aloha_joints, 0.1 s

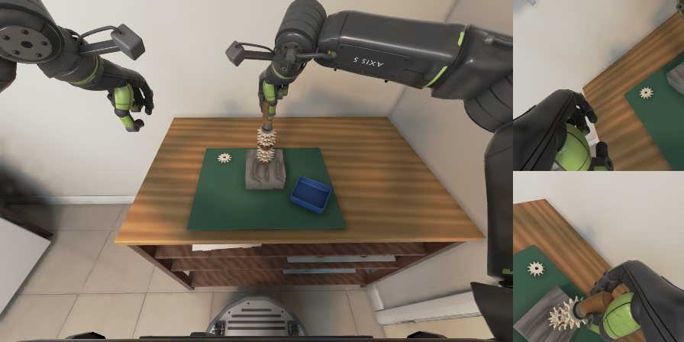R joints 111 24 -95 91 -102 73 -122, 553 -32 1072, 0 -1 -100, 98 21 0, 22, tips 16 28 124, 24 66 125, 6 65 124, -10 40 59, -21 40 54. L joints 100 59 -67 118 77 -96 55, 451 239 1110, 0 1 -100, -100 0 0, 18, tips 17 -24 106, 17 -70 107, 6 -44 74, -10 -40 66, -22 -40 59. Torso joints 382. Base. Head 0 49. Camera 101 1 1348, 66 0 -75, 0 -100 0
[1.746, 1.030, -1.174, 2.060, 1.352, -1.673, 0.968, 0.19, 0.017, -0.024, 0.106, 0.017, -0.070, 0.107, 0.006, -0.044, 0.074, -0.010, -0.040, 0.066, -0.022, -0.040, 0.059, 1.932, 0.417, -1.651, 1.585, -1.781, 1.273, -2.127, 0.23, 0.016, 0.028, 0.124, 0.024, 0.066, 0.125, 0.006, 0.065, 0.124, -0.010, 0.040, 0.059, -0.021, 0.040, 0.054, 0.382, 0.000, 0.000, 0.000, -0.002, 0.849]

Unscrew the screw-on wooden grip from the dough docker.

[1.745, 1.032, -1.174, 2.060, 1.352, -1.673, 0.967, 0.19, 0.017, -0.024, 0.106, 0.017, -0.070, 0.107, 0.006, -0.044, 0.074, -0.010, -0.040, 0.066, -0.021, -0.040, 0.059, 1.852, 0.487, -1.563, 1.537, -1.618, 1.133, -2.652, 0.08, 0.015, 0.039, 0.121, 0.023, 0.058, 0.123, 0.006, 0.061, 0.123, -0.010, 0.041, 0.057, -0.021, 0.041, 0.052, 0.382, 0.000, 0.000, 0.000, 0.000, 0.847]
